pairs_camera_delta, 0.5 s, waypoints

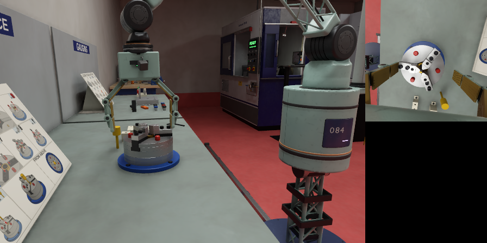R -127 25 798, 3 97 22, -99 6 -16, 176. Camera 307, -1 -98 -22

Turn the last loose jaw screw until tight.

position x=-3 y=+5 z=-16 rotation rx=-0.1 ry=+0.8 rz=+1.0
